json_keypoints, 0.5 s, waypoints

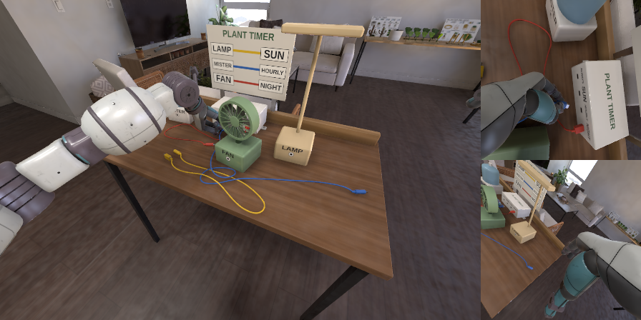R 536 -397 314, 0 0 -100, 100 0 0, 119, tips 21 -14 152, 30 130 154, 6 130 155. L 912 103 57, 33 -82 -48, -27 -56 78, 0, tips 27 -74 143, 31 -96 158, 9 -54 93. Base. Camera 258 6 453, 75 5 -66, 7 -100 0
{"right": {"points": [536.2, -396.7, 434.1, 466.6, -396.5, 314.2, 605.6, -396.5, 314.1], "thumb": [21.3, -13.6, 151.9], "index": [29.9, 129.6, 153.6], "middle": [5.8, 130.3, 154.5]}, "left": {"points": [873.1, 200.5, 114.7, 909.4, 96.9, 65.1, 914.8, 108.2, 49.5], "thumb": [27.2, -74.2, 142.5], "index": [30.6, -96.4, 157.6], "middle": [8.6, -54.5, 93.1]}, "base": [0.0, 0.0, 0.000]}

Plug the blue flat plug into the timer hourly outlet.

{"right": {"points": [536.0, -396.5, 434.2, 466.5, -396.5, 314.2, 605.5, -396.5, 314.2], "thumb": [21.2, -13.5, 151.9], "index": [30.0, 129.5, 153.6]}, "left": {"points": [870.0, 215.5, 111.7, 902.2, 114.6, 54.3, 913.7, 126.6, 43.2], "thumb": [29.0, -82.2, 137.7], "index": [29.8, -84.6, 156.9], "middle": [8.6, -54.3, 93.3]}}
